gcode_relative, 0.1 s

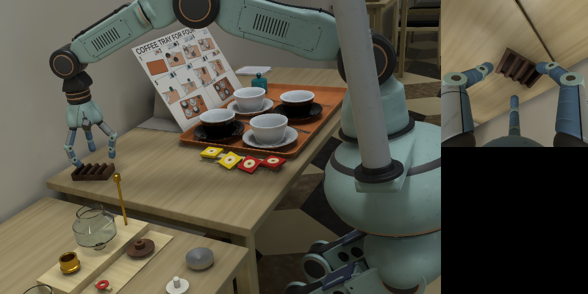R 600 232 823, 0 -2 -100, 94 33 0, 82, tips 0 -49 147, 43 25 147, -43 25 146. Base. Camera -271 1000 1305, 48 -77 -41, -87 -48 -11

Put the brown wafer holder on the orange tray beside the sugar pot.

G91 G1 X0.0 Y0.6 Z-0.4 A0.0 B0.0 C0.0 S82.9
